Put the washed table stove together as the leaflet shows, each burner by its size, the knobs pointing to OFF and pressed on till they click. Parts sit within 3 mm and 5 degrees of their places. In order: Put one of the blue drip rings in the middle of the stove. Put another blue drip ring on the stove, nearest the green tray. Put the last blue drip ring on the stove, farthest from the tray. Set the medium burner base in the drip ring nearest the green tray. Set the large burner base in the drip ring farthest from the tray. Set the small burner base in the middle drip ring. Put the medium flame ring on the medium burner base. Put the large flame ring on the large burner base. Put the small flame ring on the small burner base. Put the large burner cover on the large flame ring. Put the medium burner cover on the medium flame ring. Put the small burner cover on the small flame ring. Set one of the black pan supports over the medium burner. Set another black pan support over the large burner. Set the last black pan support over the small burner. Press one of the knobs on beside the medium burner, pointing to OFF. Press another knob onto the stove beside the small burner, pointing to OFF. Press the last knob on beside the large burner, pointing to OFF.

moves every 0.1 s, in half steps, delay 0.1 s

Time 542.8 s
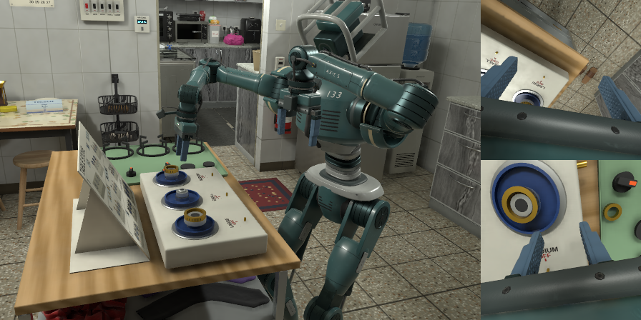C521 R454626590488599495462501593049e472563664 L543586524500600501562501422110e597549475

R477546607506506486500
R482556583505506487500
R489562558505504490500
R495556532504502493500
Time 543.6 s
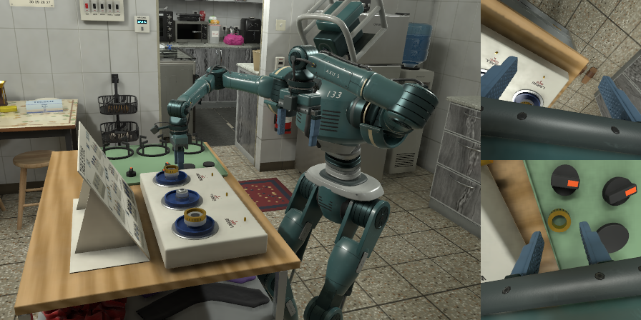C521 R449644613500600500466500594049e480572680 L543586523500600501562501422110e597549475

R500500500
R500502500
R500516497
R499530496
R499536496e492500486
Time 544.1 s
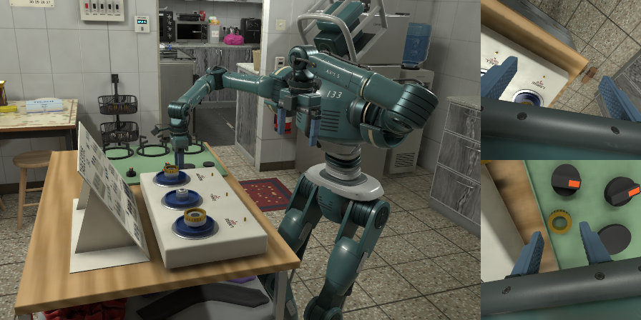C521 R449647613500600500466500594049e480572679 L543586524500600501562501422110e597549475

R500538497500500497500
R500532497
R501528501500500500500
R500514500
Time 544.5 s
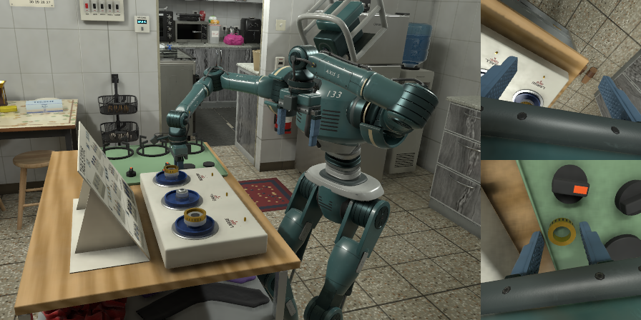C521 R449654612501600500466500594049e478573677 L543586524500600501562501422110e597549475

hold
hold
R500502500500500500477
hold
hold
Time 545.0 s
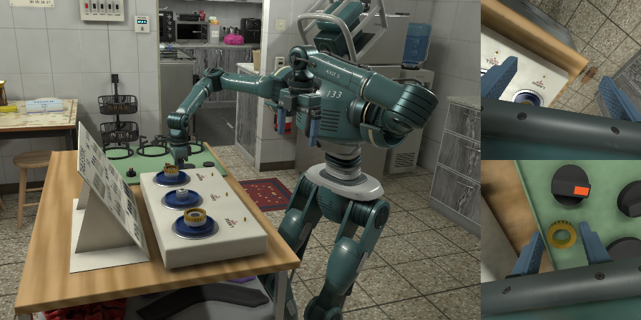C521 R449655612500600500466500594044e478573676 L543586523500600501562501422110e597549475

hold
hold
hold
hold
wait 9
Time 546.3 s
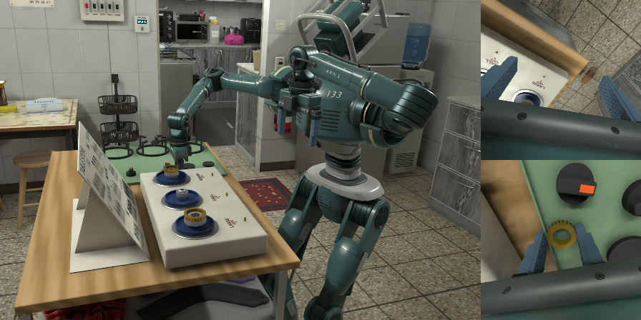C521 R449655612500600500467500594038e478573676 L543586523500600501562501422110e597549475

hold
hold
hold
hold
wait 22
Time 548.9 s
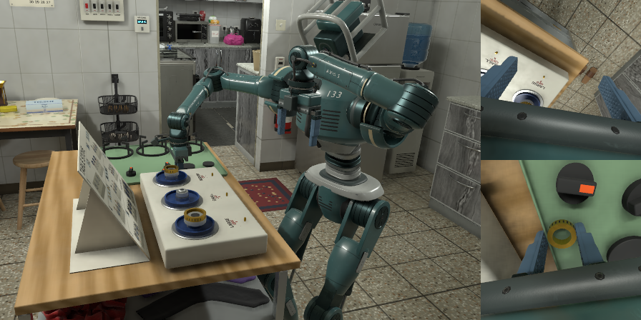C521 R449655612500600500467500594038e478573676 L543586523500600501562501422110e597549475

hold
hold
hold
hold
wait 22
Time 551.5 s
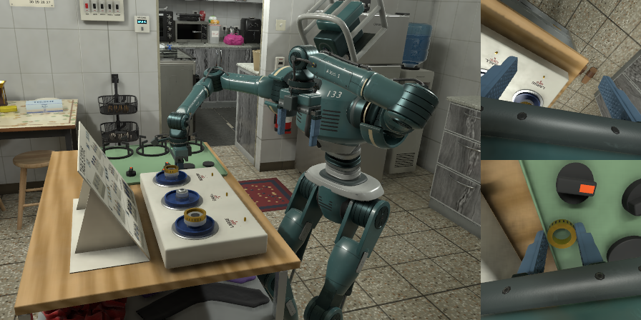C521 R449655612500600500467500594038e478573676 L543586523500600501562501422110e597549475

R499484501
R499462499
R499432487
R504414475
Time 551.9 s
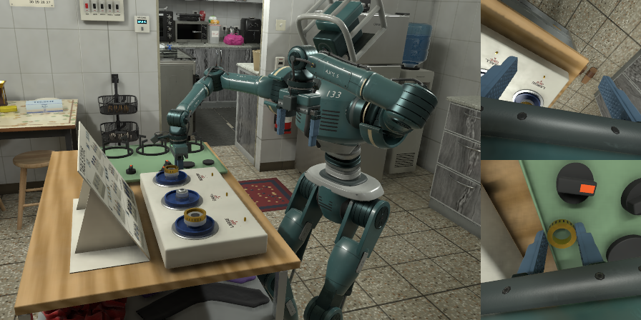C521 R449651612501600500467500594038e478573677 L543586524500600501562501422110e597549475

R508404448
R510406427e477462456
R515416406
R518430394
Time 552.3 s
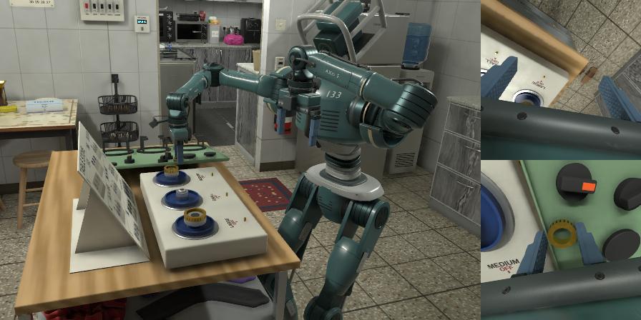C521 R451634601501600500468500595039e476568673 L543586524500600501562501422110e597549475

R520446387
R520458385
R522466380
R523472379
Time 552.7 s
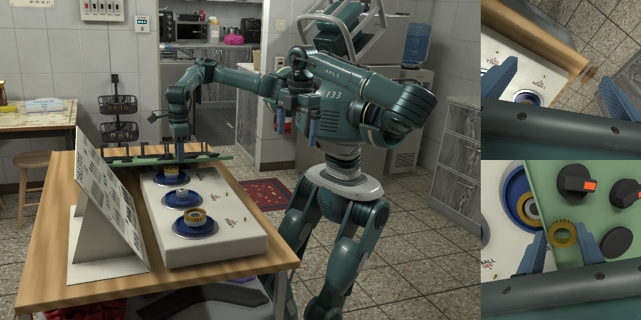C521 R455624578501600501468500595040e469562654 L543586524500600501562500422110e597549475

R523478379e496480385
R523488385
R524508378
R529526371
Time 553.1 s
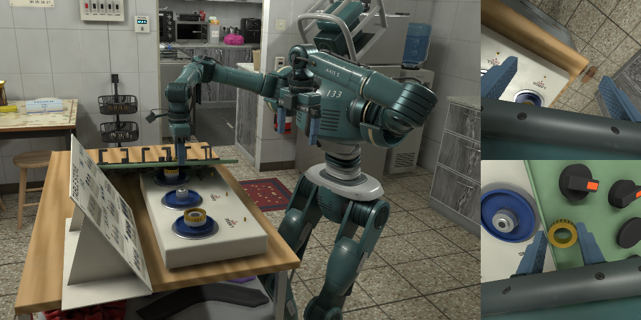C521 R459618555501600501469500595041e468557631 L543585525500600500562500422110e597549475

R524536389
R518540423
R507542461
R502538482
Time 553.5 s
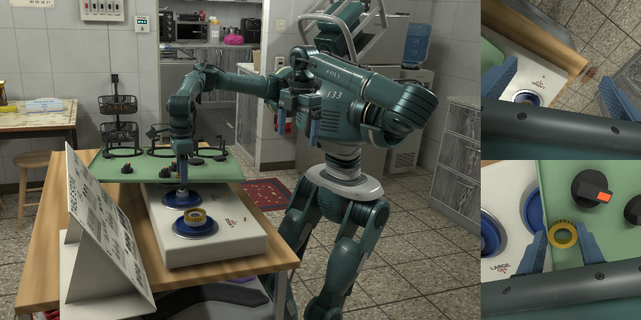C521 R463624534501600499468501595040e472561610 L543586524500600501562501422110e597549475

R499528496
hold
hold
hold
hold
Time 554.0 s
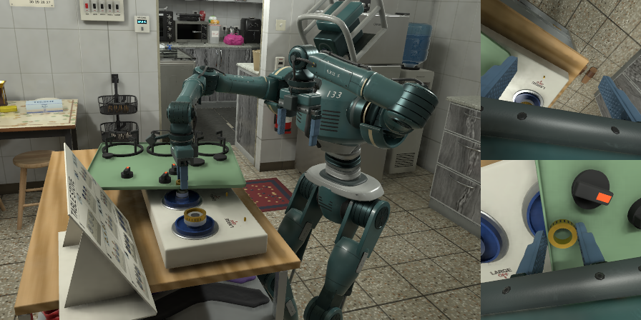C521 R463627533501600500468501595040e472563607 L543586524500600501562501422110e597549475

R499510499
R500514497
R500518497
R500522497
R500524497
R500526497
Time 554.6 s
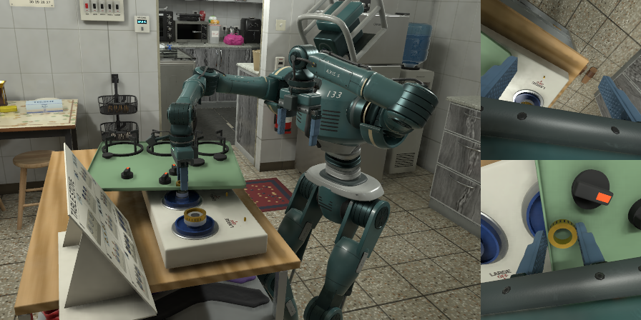C521 R463628533501600500468500595040e472564607 L543586524500600501562501422110e597549475

R500528497
R499500499500500500500
R499498499497498497500
hold
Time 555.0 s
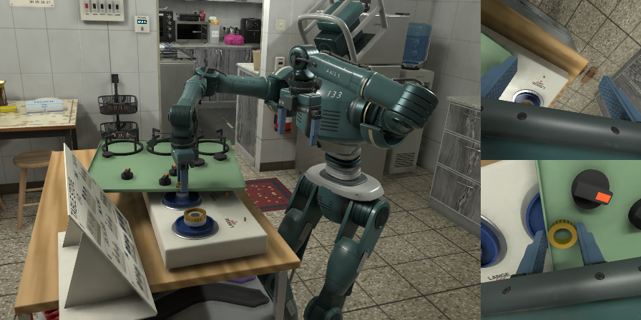C521 R464628533500600501469499595040e473563606 L543586524500600501562501422110e597549475

hold
hold
hold
R497512506503494500500
R497514506
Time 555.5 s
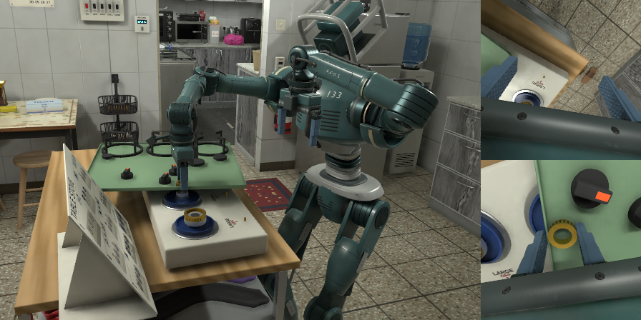C521 R464627532501600499469501595040e473563607 L543586524500600501562501422110e597549475

hold
R497514506
hold
hold
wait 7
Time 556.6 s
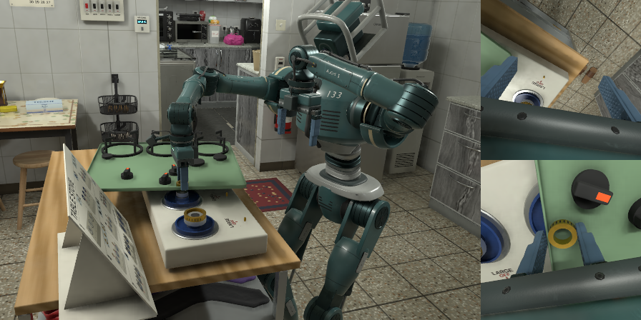C521 R464628532501600499468501595040e473564607 L543586524500600501562501422110e597549475

hold
hold
hold
hold
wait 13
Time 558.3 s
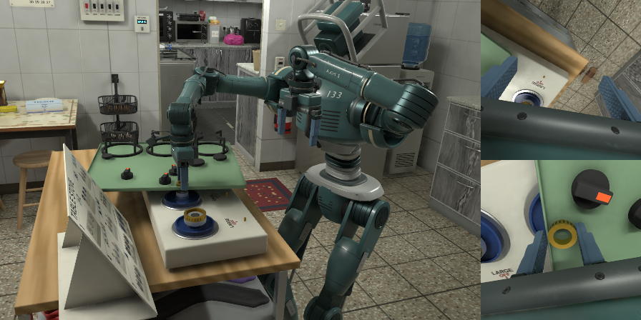C521 R464628532501600499468501595040e473564607 L543586524500600501562501422110e597549475

hold
hold
hold
hold
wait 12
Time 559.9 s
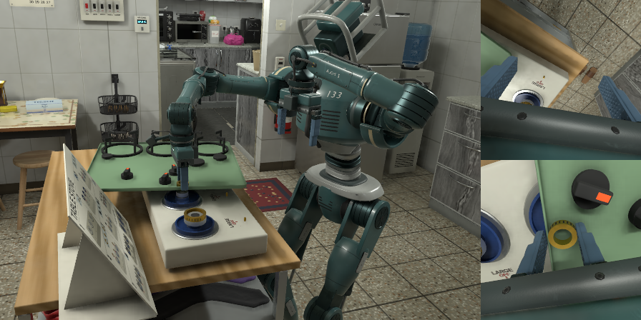C521 R464628532501600499468501595040e473564607 L543586524500600501562501422110e597549475

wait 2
R495512510501500501500
R493508513500502500500
R493506515500502500500
R490506518499504501500
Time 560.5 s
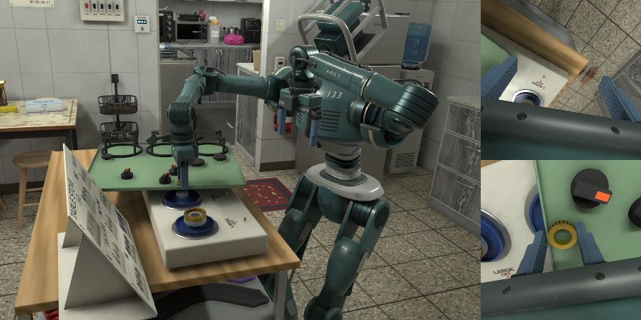C521 R464627533502600498470503595039e472563608 L543586523500600501562501422110e597549475

R490508521499504501500
R488508522500504500500
R488508522500504500500
R488508519500504500500
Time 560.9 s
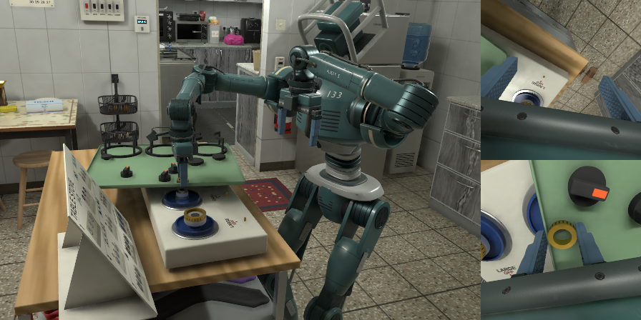C521 R463626534502600494473506596039e471563612 L543586524500600501562501422110e597549475

R488510519500506500500
R488510522500506500500
R490508521500504500500
R488510522500504500500
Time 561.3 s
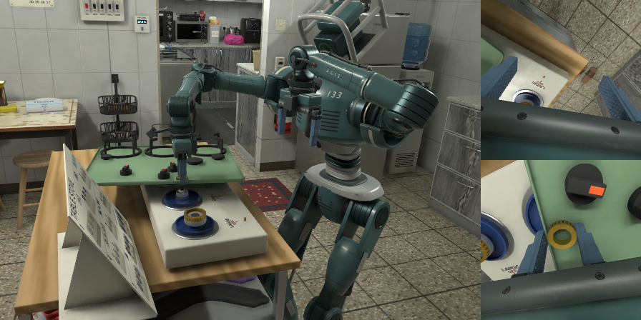C521 R463624536503600491478510597038e470562615 L543586524500600501562501422110e597549475

R487510521500504500500
R488510519503504500500
R488512522503504500500
R491512520500502500500
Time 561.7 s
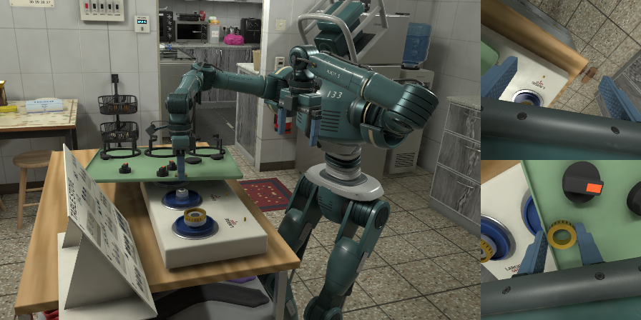C521 R462623538503599488482512598038e469562619 L543586524500600501562501422110e597549475

R491512522
R489514524503502500500
R490512521501502499500
R491512520501500499500
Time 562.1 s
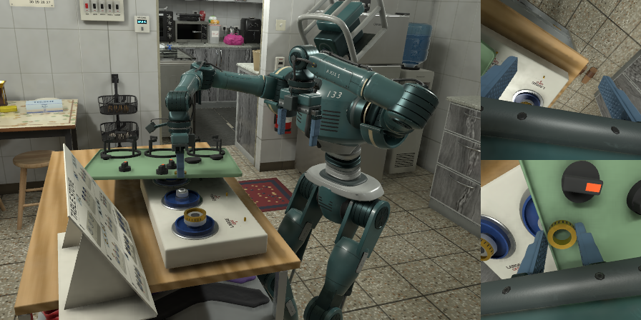C521 R461622540503599484484516597038e468562623 L543586524500600501562501422110e597549475

R492512521503500500500
R489514524503500500500
R490514521500500500500
R491514520
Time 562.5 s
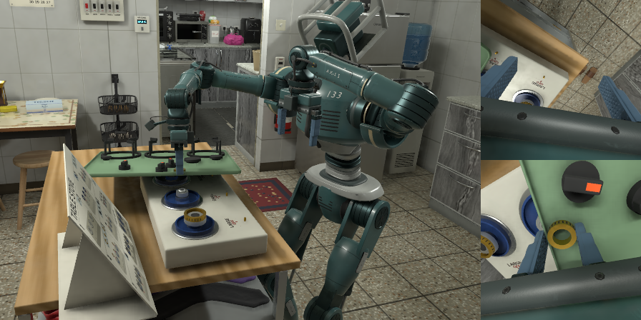C521 R460621542504598481484520597038e468562627 L543586524500600501562501422110e597549475

R492516518503500500500
hold
R495518513
hold
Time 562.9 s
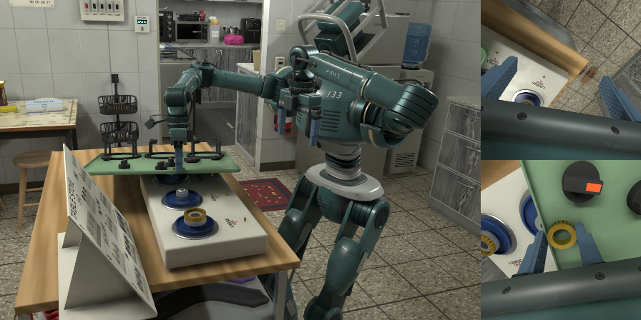C521 R460620543504598479484522596038e467562630 L543586524500600501562501422110e597549475

hold
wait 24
R494520514
R492518518503500500500
R491516520
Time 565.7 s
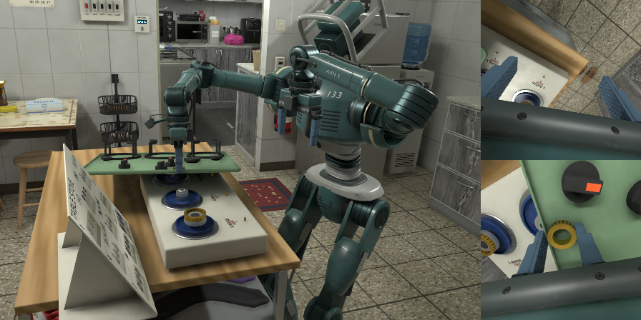C521 R460620544504598478484522596038e467562630 L543586524500600501562501422110e597549475

R491516520503500500500
R492516518501498501500
R492518521501498501500
R492516518500500500500
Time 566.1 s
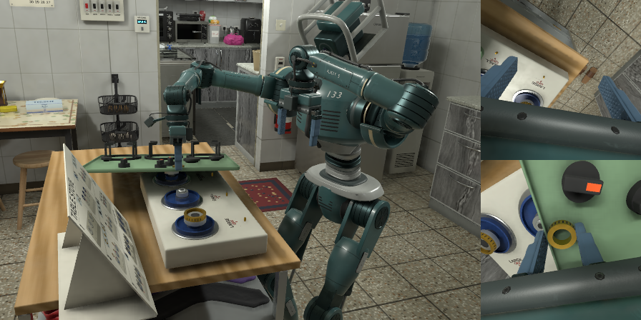C521 R459619546505597476484525596038e467562634 L543586524500600501562501422110e597549475

R491516520503500500500
R491518520503498500500
R492518518503498500500
R492518518503500500500
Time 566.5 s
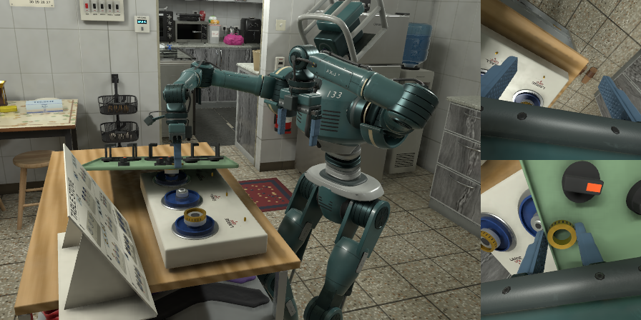C521 R458618548505596472485529595038e467563638 L543586524500600501562501422110e597549475

R492520521503498500500
R492518518500498500500
R494520517
R494522517503500500500
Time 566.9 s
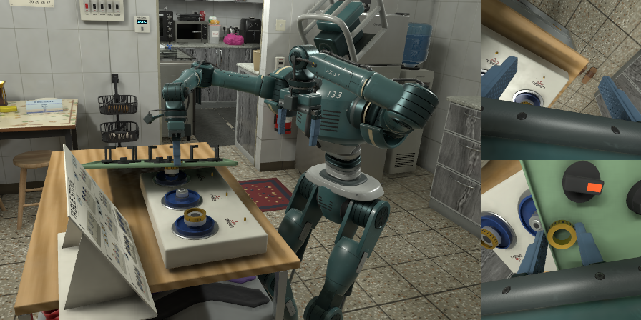C521 R457618550506595469485531594038e467564642 L543586524500600501562501422110e597549475

R492522518503498500500
R492522518503498500500
R495520515501498501500
R494524517
